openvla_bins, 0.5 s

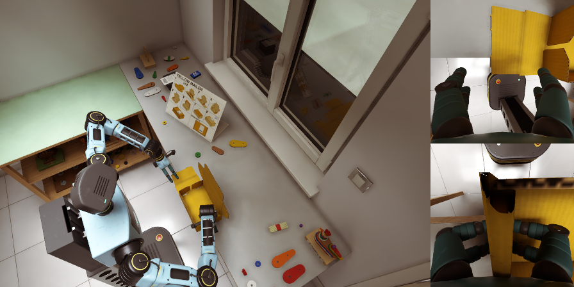R -37 446 1454, 1 56 83, -46 -74 50, 4, tips 19 -11 106, 19 9 105, -19 9 105, -19 -10 105. L -264 166 1565, 31 65 69, 47 53 -71, 112, tips 19 66 131, 19 -66 131, -19 -67 131, -19 66 131. Base. Camera 2197, 0 -56 -83

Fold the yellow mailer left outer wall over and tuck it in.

128 128 128 128 128 128 0 128 128 128 128 128 128 128 128 128 128 128 128 83 141 186 97 131 116 255 128 128 128 128 128 128 128 128 128 128 128 128 128 128 128
